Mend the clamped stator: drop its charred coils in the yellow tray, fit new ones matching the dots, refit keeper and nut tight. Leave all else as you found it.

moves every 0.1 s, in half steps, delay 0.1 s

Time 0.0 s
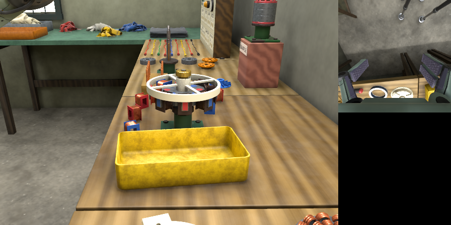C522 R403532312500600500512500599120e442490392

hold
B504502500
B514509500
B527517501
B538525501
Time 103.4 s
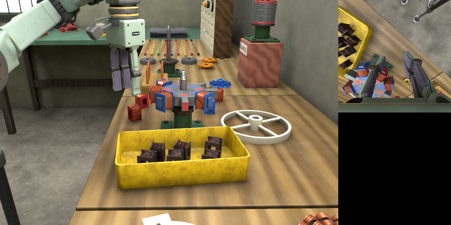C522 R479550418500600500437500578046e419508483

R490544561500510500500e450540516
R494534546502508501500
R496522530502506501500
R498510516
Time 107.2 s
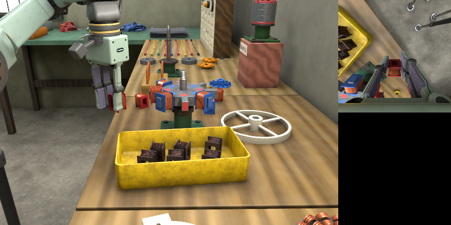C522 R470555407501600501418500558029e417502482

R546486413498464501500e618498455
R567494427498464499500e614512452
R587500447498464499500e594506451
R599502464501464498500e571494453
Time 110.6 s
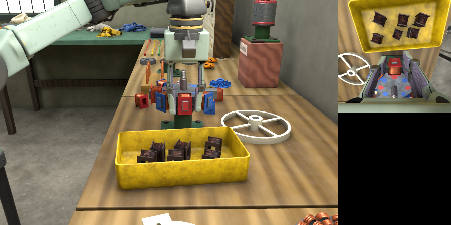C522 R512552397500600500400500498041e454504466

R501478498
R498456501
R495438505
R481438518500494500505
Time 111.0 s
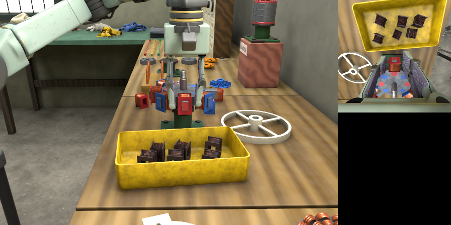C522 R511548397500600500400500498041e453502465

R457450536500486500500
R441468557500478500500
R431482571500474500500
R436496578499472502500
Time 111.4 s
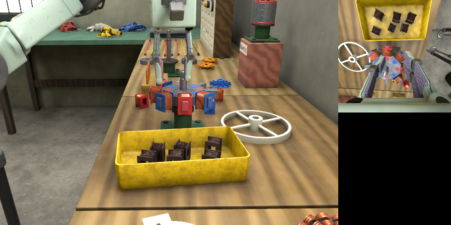C522 R504537404501600500401501489046e444498469

R440508585501470502500
R451524590501470502500
R464536590499472502500
R474548590499472502500
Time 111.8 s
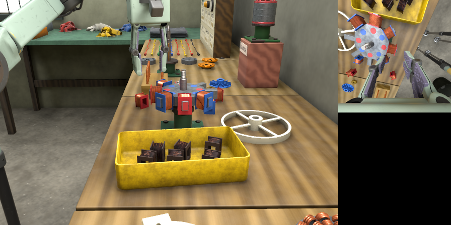C522 R491538422501600500405501468046e425500479

R482556590500472500500
R489558586502472501500
R490558582502472501500
R492556577502474501500
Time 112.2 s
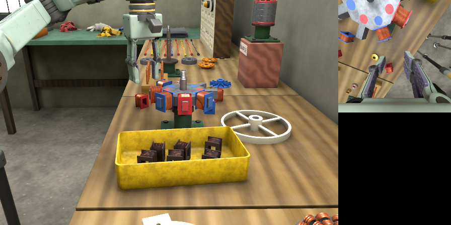C522 R487549441500600500414500450046e411508485

R493548566500478500500
R495534550500484500500
R496522532500490500500
R497512518502494501500
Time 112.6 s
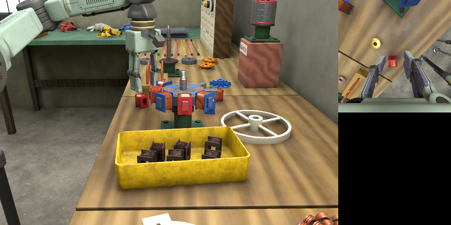C522 R485559455500600499423500436046e402514487

hold
hold
hold
hold
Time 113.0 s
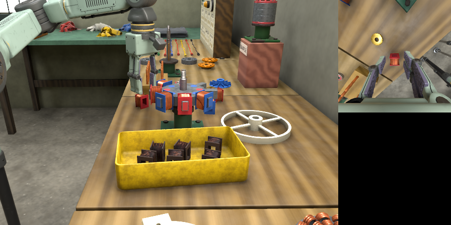C522 R485561457500600500425500434046e401515487

hold
R500516500500498500500
R502530501500496500500
R502540499
R501544498
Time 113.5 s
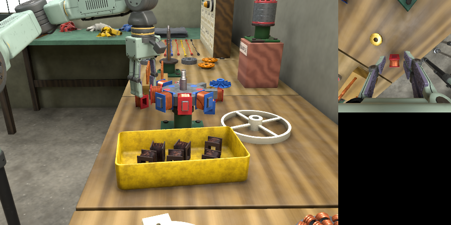C522 R485564457500600500426500433046e401516487

R498540499
R500528500
R500514500
hold
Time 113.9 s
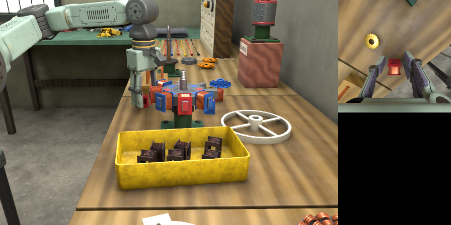C522 R485572457500600500426500433046e401520488

hold
R500500500500500500474
hold
hold
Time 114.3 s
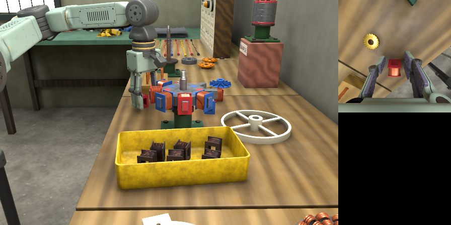C522 R485572457500600500426500433045e401520488

hold
hold
hold
hold
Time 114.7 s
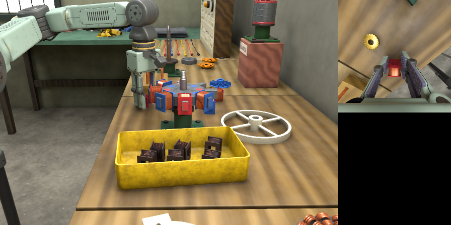C522 R485572457500600500426500433029e401520488

hold
R502486501
R508470502500498500500
R528464503500492500500
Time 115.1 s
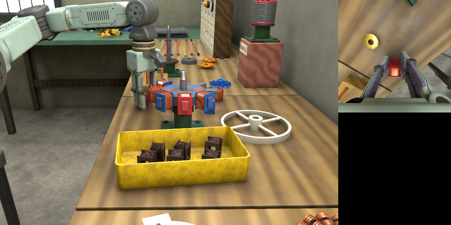C522 R485572457500600500426500433029e401520488

R552468506500486500500
R578472511500480500500
R594472513501476498500
R598472512501474498500
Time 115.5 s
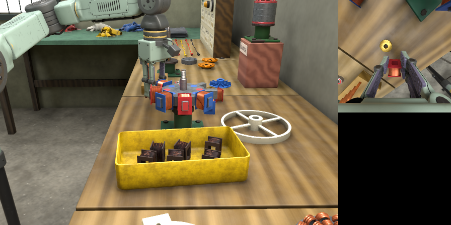C522 R496565458499600500432499426029e411515487

R598472512501472498500
R602472513501472498500
R603472509502472499500
R601474494502472499500
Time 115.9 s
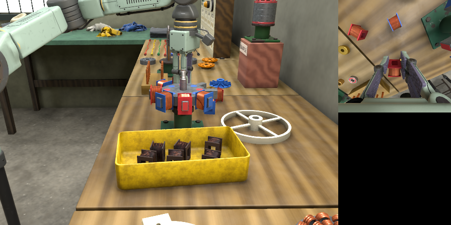C522 R517559461499600499448499414029e430511481

R596474474502472499500
R578480448502474499500
R559484425501474498500
R539490407501472498500
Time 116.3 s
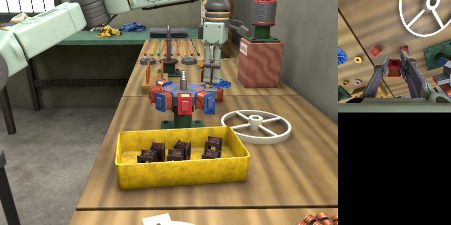C522 R536554456499600500467499406029e449508471

R521496400501472498500
R509498397501474498500
R504500400500476500500
R502500409498478499500
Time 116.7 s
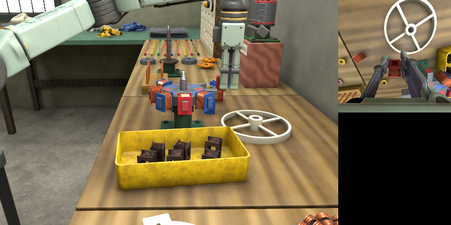C522 R542552435500600500486501401029e457506463

R501500428498482499500
R501498451500486500500
R500498469500492500500
R500500485
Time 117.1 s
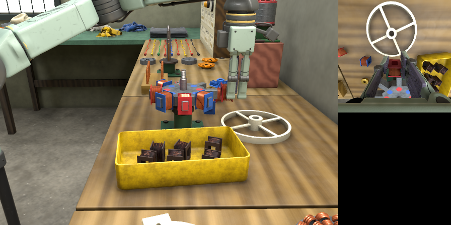C522 R542552419500600500500500400029e462504458

hold
hold
hold
R494500500499498502500
R485500500
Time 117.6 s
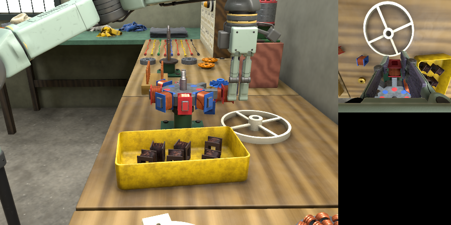C522 R542552417500600500501500400029e462504458

R483500502500498500500
R483500502
R482500499
R478500498
